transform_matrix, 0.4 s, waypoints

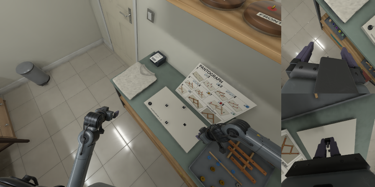R 355 -362 98, 0 0 -100, -76 65 0, 17. L 369 261 163, 47 2 -88, 1 -100 -2, 94. Base. Camera 220 14 865, 42 10 -90, 23 -97 0
right matrix: -0.651 -0.759 0.002 0.355 -0.759 0.651 0.000 -0.362 -0.001 -0.002 -1.000 0.098; gripper: 0.017
left matrix: 0.883 0.007 0.470 0.369 -0.003 -1.000 0.020 0.261 0.470 -0.019 -0.883 0.163; gripper: 0.094
base: 0.000 0.000 0.000

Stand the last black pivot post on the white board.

right matrix: -0.627 -0.779 -0.002 0.434 -0.779 0.627 0.001 -0.289 0.000 0.002 -1.000 0.082; gripper: 0.009
left matrix: 0.883 0.006 0.470 0.369 -0.003 -1.000 0.019 0.260 0.470 -0.018 -0.882 0.163
